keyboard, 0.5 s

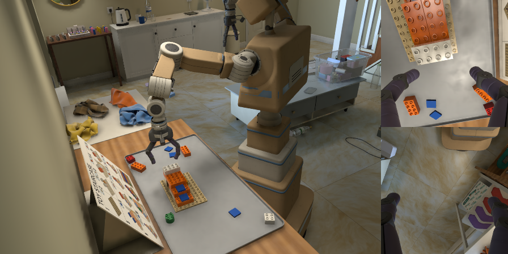R 200 462 1791, 0 100 0, -58 0 -81, 126, tips 0 -74 146, 0 74 147. L -160 696 979, 0 100 0, -97 0 -23, 74, tips 0 45 146, 0 -45 146. Base. Camera 814, -4 50 87, 100 8 0

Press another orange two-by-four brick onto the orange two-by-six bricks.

L> a45 f14 w30 e15
